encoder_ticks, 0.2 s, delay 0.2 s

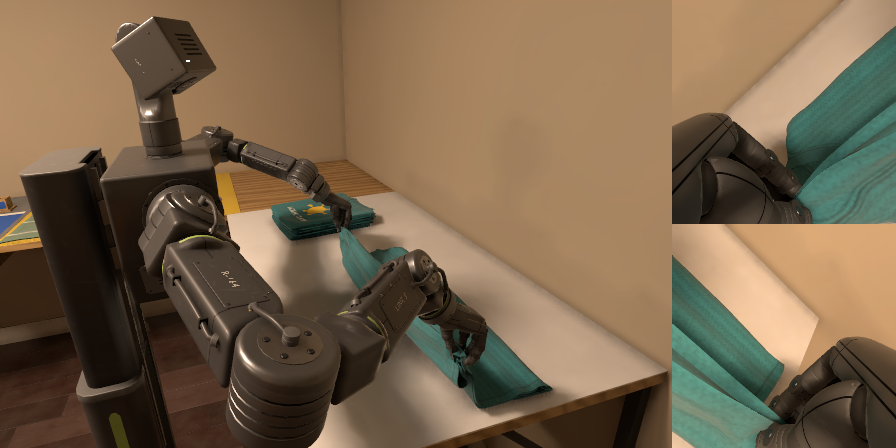R joints 52 78 -65 125 45 -59 57, 478 -308 120, 5 0 -100, 100 -1 5, 1, tips 14 31 106, 19 44 106, 5 44 106, -11 39 102, -23 40 92. L joints 93 78 -109 124 45 -53 64, 480 306 121, 4 0 -100, -100 -1 -4, 2, tips 14 -30 106, 18 -45 106, 6 -44 107, -11 -38 102, -23 -40 92. Torso joints 732. Base. Camera 109 -819 601, 28 89 -37, 95 -31 -5
2642,2940,1310,3467,2555,1381,2693,1,14,31,106,19,44,106,5,44,106,-11,39,102,-23,40,92,3108,2938,803,3461,2562,1449,2773,2,14,-30,106,18,-45,106,6,-44,107,-11,-38,102,-23,-40,92,732,0,0,2048

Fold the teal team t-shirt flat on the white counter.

2633,2948,1306,3476,2544,1388,2703,0,17,67,87,15,23,96,5,33,100,-11,38,102,-23,40,92,3101,2948,799,3468,2550,1455,2776,0,18,-66,87,15,-25,97,5,-32,101,-11,-38,102,-23,-40,92,732,0,0,2048
